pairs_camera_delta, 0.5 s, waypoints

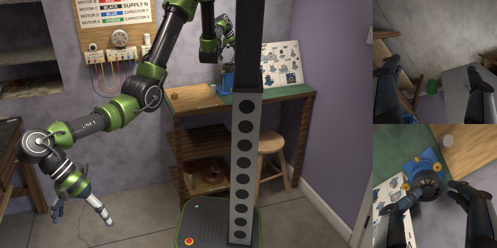R 255 -412 1899, -9 78 62, -98 -18 9, 49, tips 0 -34 146, 12 33 146, -12 32 146. L -276 251 804, 5 87 49, 98 5 -19, 126, tips 0 75 145, 12 -74 147, -12 -74 147. Base. Camera 806, -5 -87 -49

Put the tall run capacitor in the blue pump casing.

R: position x=-23 y=+24 z=-13 rotation rx=+5.7 ry=+14.9 rz=+17.4 grip=-13 thumb thumb_x=+0 thumb_y=+5 thumb_z=-1 index index_x=+0 index_y=-6 index_z=+0 middle middle_x=+0 middle_y=-4 middle_z=+0 | L: rotation rx=+0.0 ry=+0.0 rz=+0.1 | base forward=+0 left=+0 turn_left=+0.0
